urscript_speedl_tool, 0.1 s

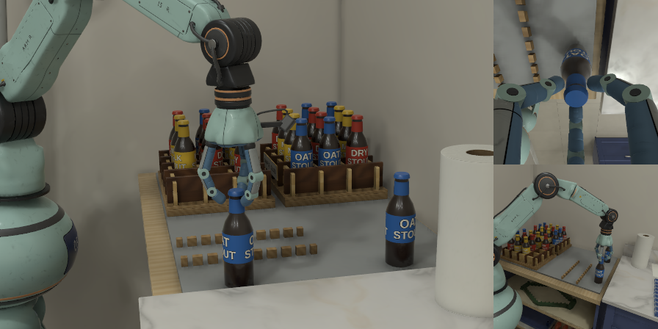R -27 338 1111, 0 100 1, -34 1 -94, 33, tips 0 -24 146, 21 12 147, -22 13 146. Base. Camera 511, -1 25 97, 100 3 0

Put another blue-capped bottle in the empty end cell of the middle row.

speedl(in_tool([-0.003, 0.001, 0.056, -0.04, 0.03, 0.00]), a=5)
rq_move(228)
set_thumb([0.000, 0.000, 0.000])
set_index([0.000, 0.000, 0.000])
set_middle([0.033, -0.014, 0.005])
set_base([0.000, 0.000, 0.00])
